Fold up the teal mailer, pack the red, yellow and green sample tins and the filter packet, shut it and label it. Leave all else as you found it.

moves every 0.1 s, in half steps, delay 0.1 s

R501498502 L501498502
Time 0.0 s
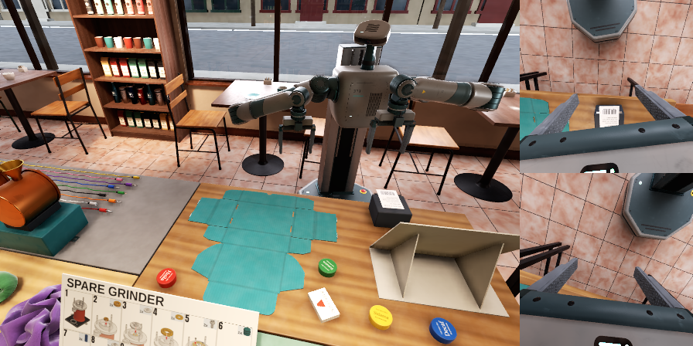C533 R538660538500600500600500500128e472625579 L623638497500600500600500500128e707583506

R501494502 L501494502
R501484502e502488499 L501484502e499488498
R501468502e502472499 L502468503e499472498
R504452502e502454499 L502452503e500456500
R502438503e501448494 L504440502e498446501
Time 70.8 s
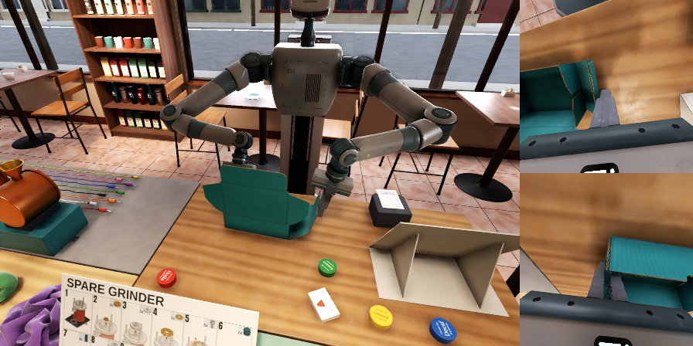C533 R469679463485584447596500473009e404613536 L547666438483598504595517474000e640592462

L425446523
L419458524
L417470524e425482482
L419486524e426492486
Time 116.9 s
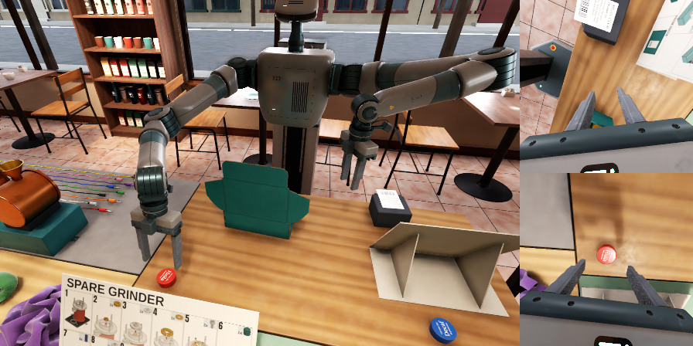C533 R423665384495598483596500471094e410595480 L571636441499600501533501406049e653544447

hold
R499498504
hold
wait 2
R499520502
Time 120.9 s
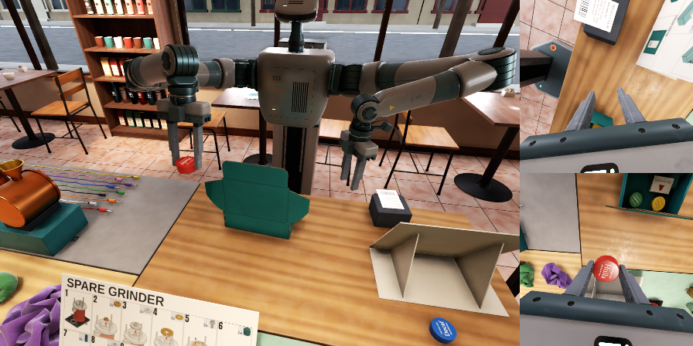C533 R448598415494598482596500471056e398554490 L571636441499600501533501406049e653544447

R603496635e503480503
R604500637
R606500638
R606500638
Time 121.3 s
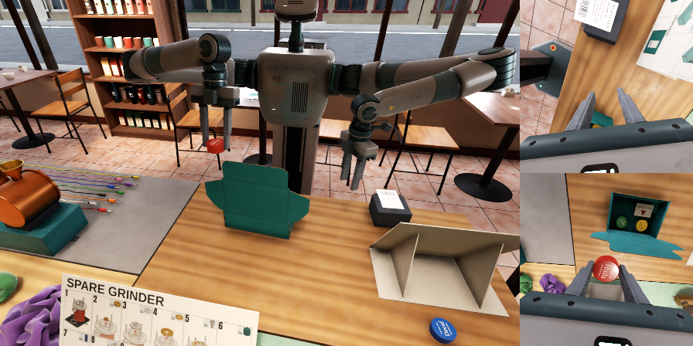C533 R465596438494598482596500471056e398549491 L571636441499600501533501406049e653544447

R599522628
R584560609e539504462
R561604580e530538460
R534638546e515576465
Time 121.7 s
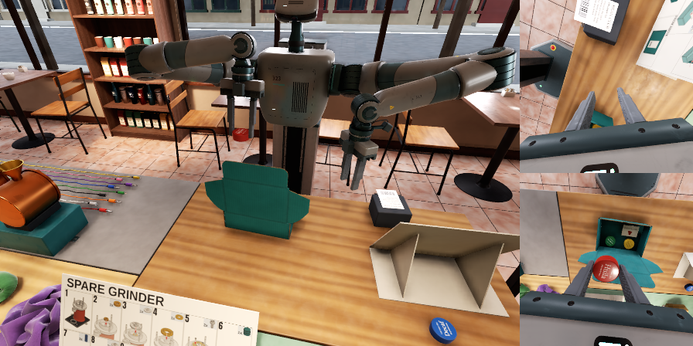C533 R482600459494598482596501471056e404546487 L571636441499600501533501406049e653544447

R514658521e504606472
R503664510
R500666506
R502666506
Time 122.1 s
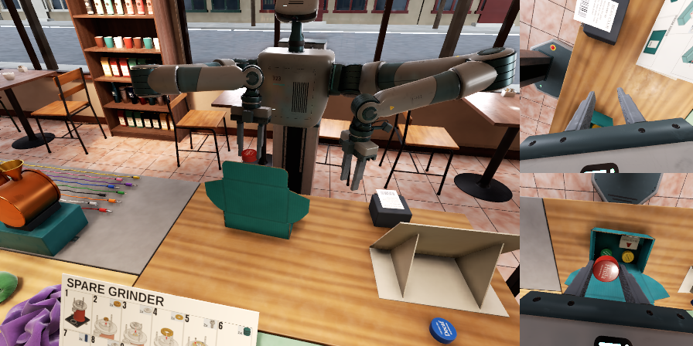C533 R487625465495599484596501471056e406561481 L571636441499600501533501406049e653544447

R501666504
R501664504
R499666502e503618516
R499666502
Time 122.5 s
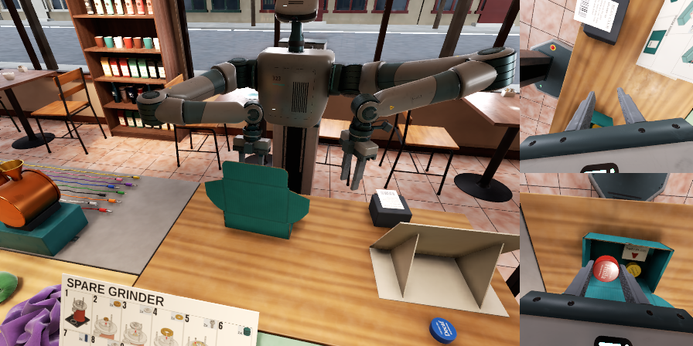C533 R487655465495599484596501471056e406584481 L571636441499600501533501406049e653544447

R499640502
R499596502
R498552501
R501528502
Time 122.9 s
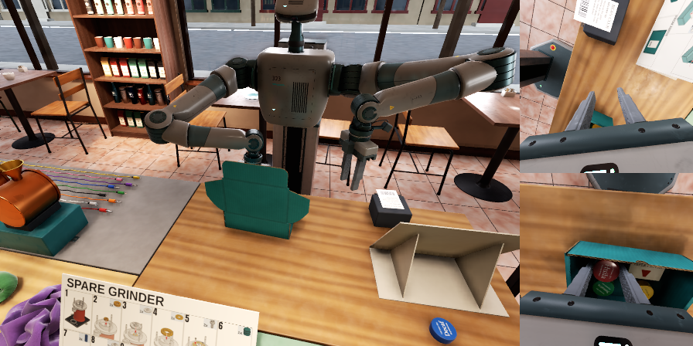C533 R487680465495599484596500471056e407601484 L571636441499600501533501406049e653544447

R501514502
hold
hold
hold
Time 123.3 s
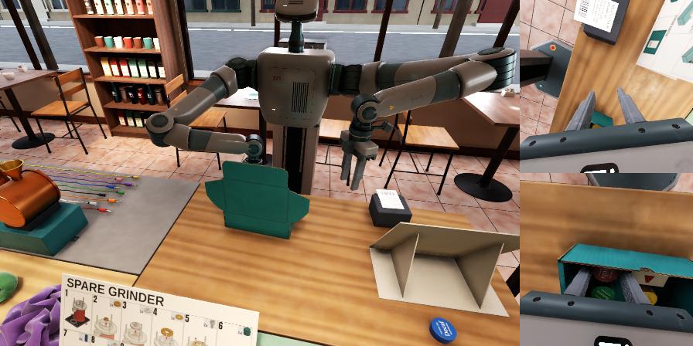C533 R487684465495599484596500471056e407603485 L571636441499600501533501406049e653544447

hold
hold
R498500501
L497498503
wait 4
R499500502500500500515 L488490481498512499500
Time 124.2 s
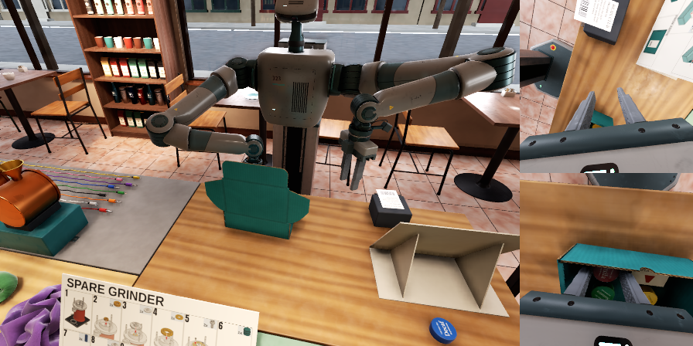C533 R487684465495599484596500471056e407603485 L571636441499600501533501406049e652544447

R498496501 L475480457498526499500
R498470501 L458466425498544499500
R498438499 L448458405500554500497e443478469
R498398499 L442452392498562501500e434478465
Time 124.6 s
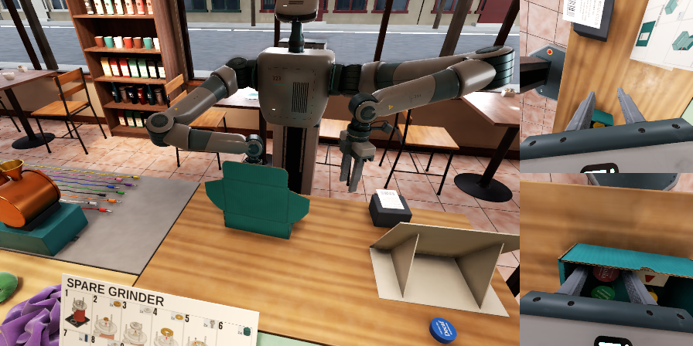C533 R487683465495599484596500471071e407603485 L568634435500600500520500402049e648542444

R499368498 L441452390498564501500e432480466
R499350498 L448458405496556501496
R499344496500504500500 L459468424496544501500
R495344491501514498500 L475480455496528501500
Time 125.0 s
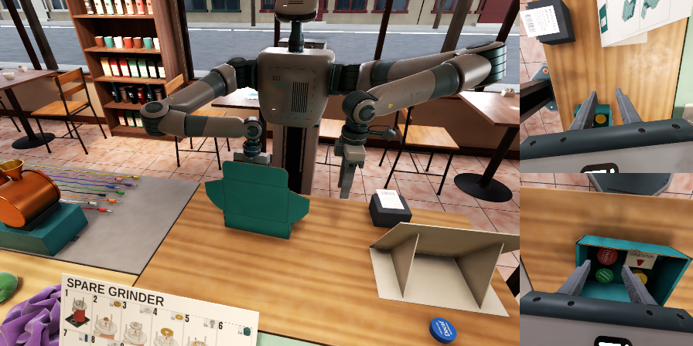C533 R486662464495598483596500471071e406589482 L558626416500600501484501401042e637539439

R493344483503524495500e492388502 L488488481498514499497e487502491
R491346477502536493500e492390509 L497494497498504499500e490500495
R489346470504546493496 Le495500497
R486348467504554491500
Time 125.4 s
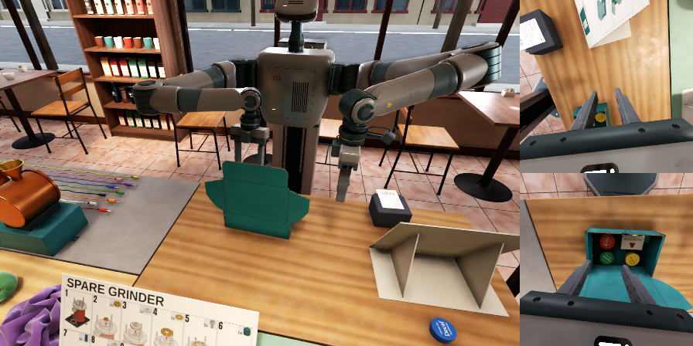C533 R485636461495599484592498460071e405570481 L555624410500600500472500404039e634539437

R484356459505564490496
R482388451505576488500
R479422442507590488495
R477456436507598488500e505474503
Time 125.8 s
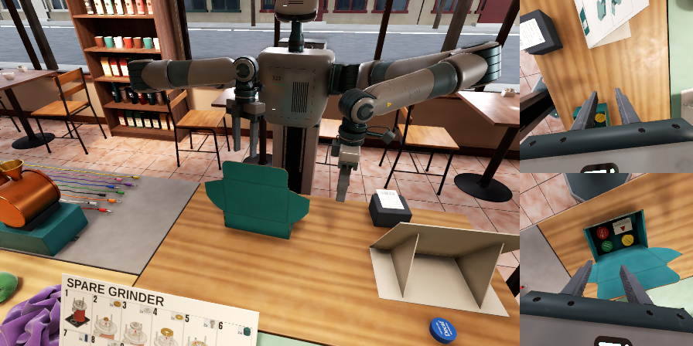C533 R483611454496599489571495429063e404554484 L555624410500600499472499404039e634539437

R477472434507600490494
R477476434508600491500
R475472436508598493488
R478470446507586496500
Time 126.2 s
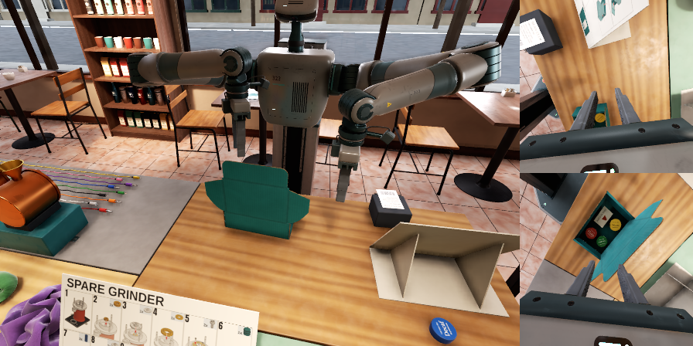C533 R479605443499600496518496402052e406550484 L555624410500600499472499404039e634539437

R483474457503568497500
R491482476502542499500
hold
R498496499
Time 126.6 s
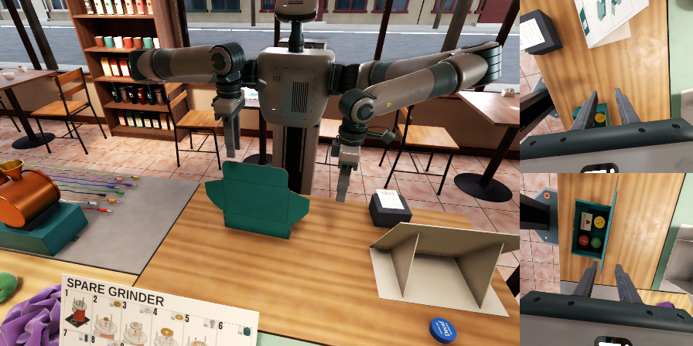C533 R476600434500600500474500403040e408547483 L555624410500600499472499404039e634539437

hold
hold
hold
B494495500
B483486501
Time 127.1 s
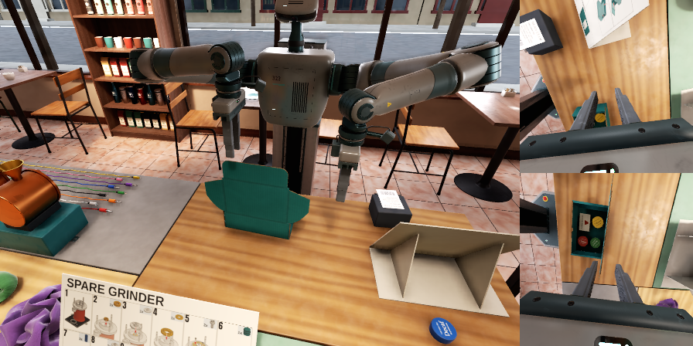C533 R476600434500600500472500404040e408547483 L555624410500600499472499404039e634539437

B471476501
L494490514 B462469501
B456465502
B455464502
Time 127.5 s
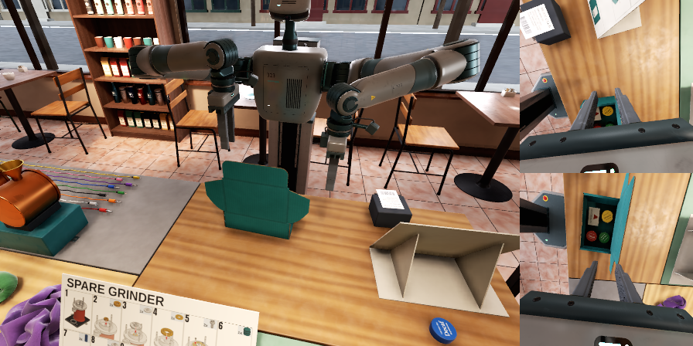C533 R470600450500600500472500404040e402547496 L548623427500600499472499404039e629538451

B458466502
B464471501
B473479501
B485488500
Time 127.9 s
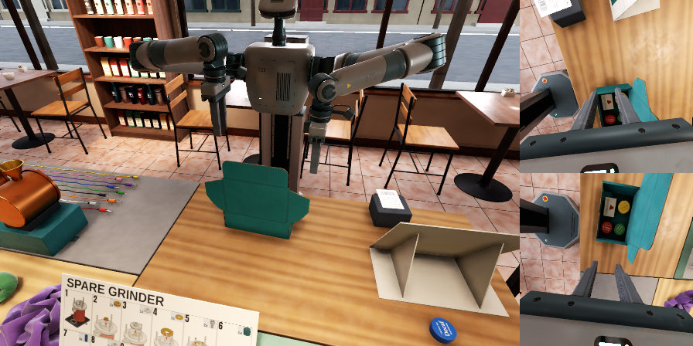C533 R462600470500600500473500404040e395547516 L541623448501600499473499404039e620539473

hold
hold
hold
hold
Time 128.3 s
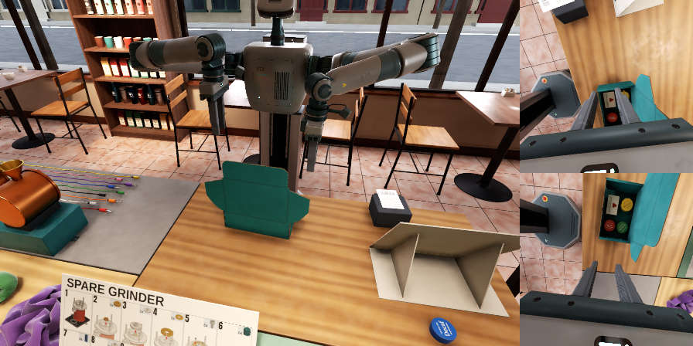C533 R461601472500600501473501404040e393547521 L540624449500600499473500404039e618539477

hold
hold
hold
hold
